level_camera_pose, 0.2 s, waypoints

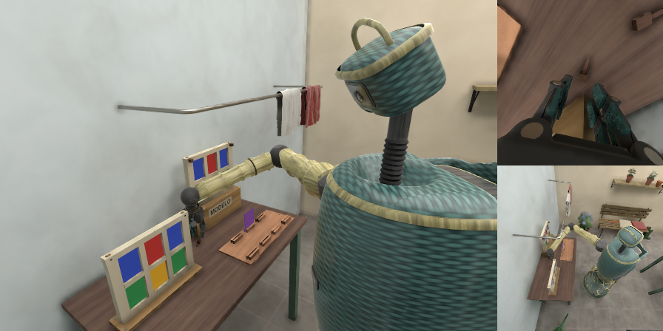R -278 745 1117, 1 97 25, -99 -2 13, 39. Base. Camera 801, -1 34 94, 100 3 0
R431686529501597525401498513039 B500500500

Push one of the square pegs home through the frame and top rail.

R431693531500597525401497513039 B500500501
